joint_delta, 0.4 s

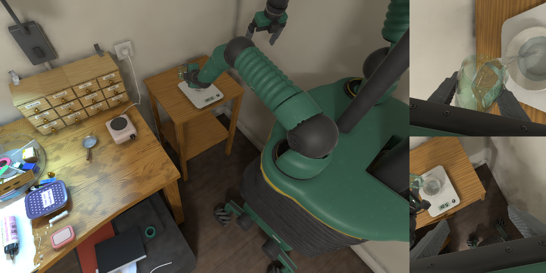R joints -16 10 -2 116 -13 42 46, 480 -137 1044, 25 -10 -96, -39 -92 0, 110. L joints -14 78 -3 70 -11 -29 -89, 772 23 804, 83 -27 -50, -42 30 -86, 64. Torso joints 651. Base. Camera 5 598 1580, 42 -40 -82, -67 -75 2

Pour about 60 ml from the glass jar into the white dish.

R500500500500500500501501 L486501480498496501478490 B500500500
